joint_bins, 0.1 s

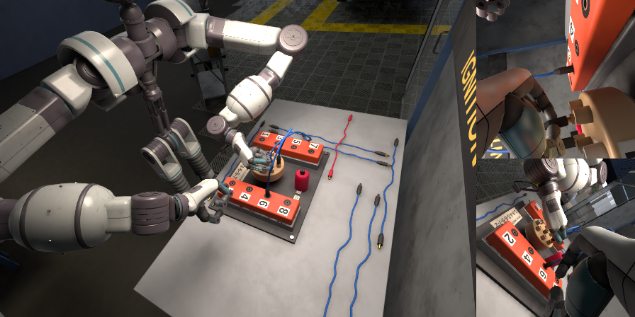R joints 42 86 -51 121 125 -37 -90, 496 -302 191, 40 22 -89, -3 97 23, 6, tips 24 39 133, 26 77 135, 8 54 93. L joints 89 21 -125 129 -15 -100 46, 534 -28 146, 83 42 -38, -50 86 -14, 0, tips 24 -44 132, 27 -72 135, 9 -56 78. Torso joints 563. Base. Camera 800 -596 807, -43 57 -70, 87 48 -14

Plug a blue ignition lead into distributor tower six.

128 128 128 128 128 128 128 12 128 128 128 128 128 128 128 128 128 125 129 130 127 125 129 125 0 126 128 129 128 129 127 128 128 128 128 128 128 128
